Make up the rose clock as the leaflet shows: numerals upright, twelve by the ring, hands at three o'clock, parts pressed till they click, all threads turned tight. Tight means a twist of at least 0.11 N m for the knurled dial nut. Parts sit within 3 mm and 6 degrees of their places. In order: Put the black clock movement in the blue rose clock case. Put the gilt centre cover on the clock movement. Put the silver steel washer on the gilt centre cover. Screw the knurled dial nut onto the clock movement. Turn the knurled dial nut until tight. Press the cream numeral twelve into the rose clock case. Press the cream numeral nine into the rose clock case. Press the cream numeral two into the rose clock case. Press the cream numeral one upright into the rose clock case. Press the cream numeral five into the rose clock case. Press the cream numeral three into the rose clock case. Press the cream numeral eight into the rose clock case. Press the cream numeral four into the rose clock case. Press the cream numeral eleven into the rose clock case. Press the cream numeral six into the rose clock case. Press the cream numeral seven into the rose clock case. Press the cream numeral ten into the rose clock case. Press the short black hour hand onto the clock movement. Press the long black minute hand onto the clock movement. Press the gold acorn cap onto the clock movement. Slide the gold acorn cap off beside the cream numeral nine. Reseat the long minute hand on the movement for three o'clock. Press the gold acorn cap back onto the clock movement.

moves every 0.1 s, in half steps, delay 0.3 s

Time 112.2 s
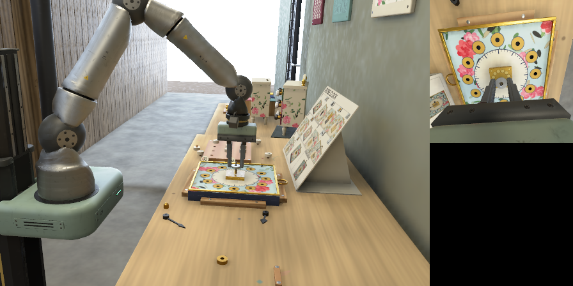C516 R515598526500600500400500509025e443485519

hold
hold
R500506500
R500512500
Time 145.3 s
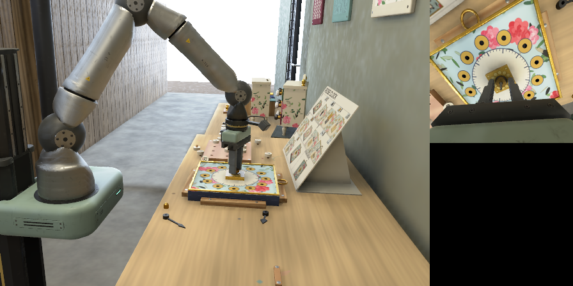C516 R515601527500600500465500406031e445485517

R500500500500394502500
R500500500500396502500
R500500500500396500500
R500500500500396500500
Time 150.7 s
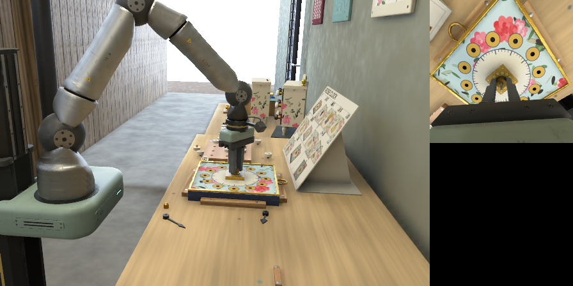C516 R515601527500600500427500432022e445485516

R498500502500606500500
R500500500500608500500
R500502500500608500500
R500502500500608500500e490514547
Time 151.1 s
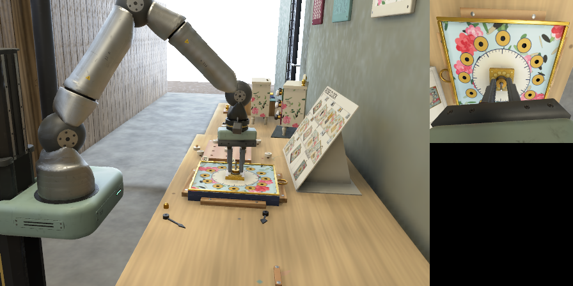C516 R515601527500600500400500507022e444486521

R500500500500608500500
R500500500500600500500
R500500500500562500500
R500500500498522500500
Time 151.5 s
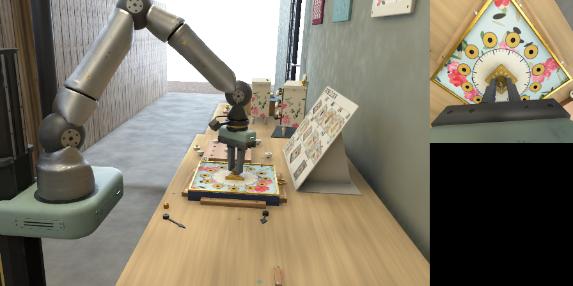C516 R515601527500600500437500578023e442488529

hold
R500500500500500500504
R500502500500500500510
R500502500500500500508
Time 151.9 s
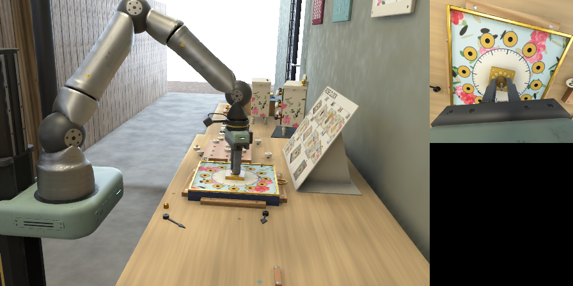C516 R515601527500600500480500598022e441490535

hold
hold
R500500500500492500500
R500500500500456500500
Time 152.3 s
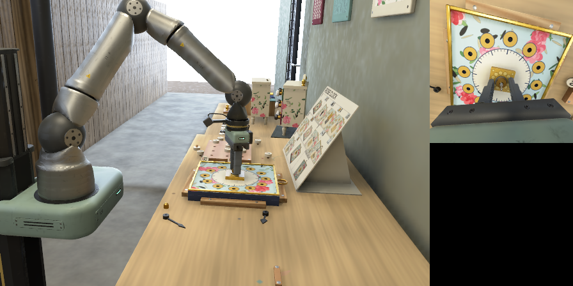C516 R515601527500600500480500598030e441490535

R500498500500416500500
R500498498500398500500
R500500500500396500500
R500500500500396500500
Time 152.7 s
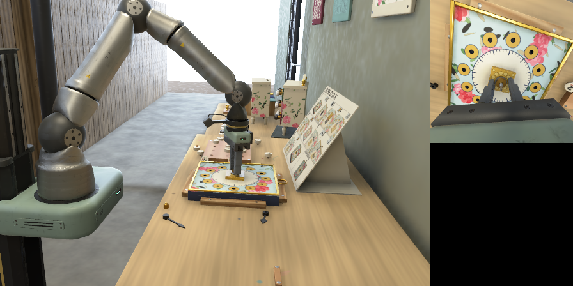C516 R515601527500600500466500594030e441490533

R500500500500396500500
R500500500500396502500
R500500500500394502500
R500500500500394500500
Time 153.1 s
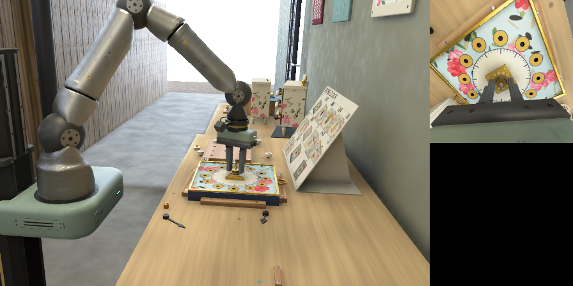C516 R515601527500600500410500543030e443487526

R500500500502396500500
R500500500502396500500
R500500500500402500500
R500500500500440500500
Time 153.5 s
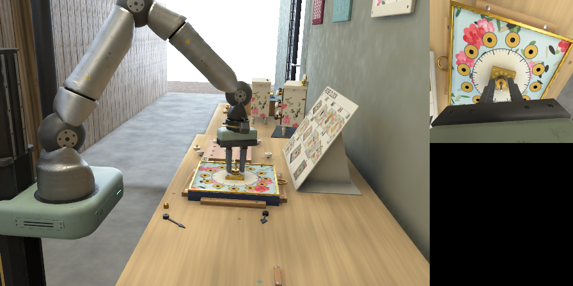C516 R515601527500600500406500465030e444486519

R500500500500480500500
hold
hold
R500500500500500500495
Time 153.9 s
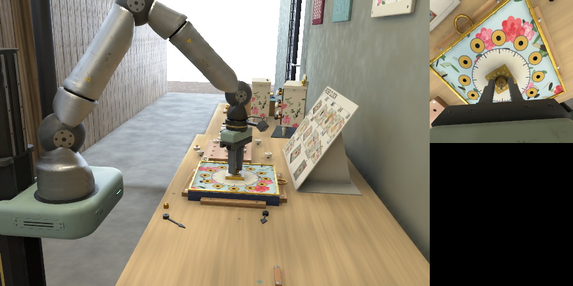C516 R515601527500600500447500415030e446485514

hold
R500500500500500500495
hold
R500502500500500500495
